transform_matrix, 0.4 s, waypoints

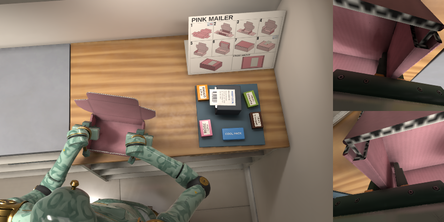R 471 -113 870, 45 0 -89, 1 100 0, 26. L 476 117 869, 47 0 -88, 1 100 0, 9. Base. Camera 132 -261 2306, 31 4 -95, 14 -99 1
right matrix: -0.891 0.007 0.453 0.471 0.008 1.000 0.001 -0.113 -0.453 0.005 -0.891 0.870; gripper: 0.026
left matrix: -0.883 0.008 0.469 0.476 0.008 1.000 -0.001 0.117 -0.469 0.002 -0.883 0.869; gripper: 0.009
base: 0.000 0.000 0.000

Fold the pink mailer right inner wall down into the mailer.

right matrix: -0.886 0.008 0.463 0.447 0.008 1.000 -0.001 -0.114 -0.463 0.003 -0.886 0.918
left matrix: -0.879 0.006 0.476 0.476 0.005 1.000 -0.004 0.117 -0.476 -0.001 -0.879 0.874; gripper: 0.000
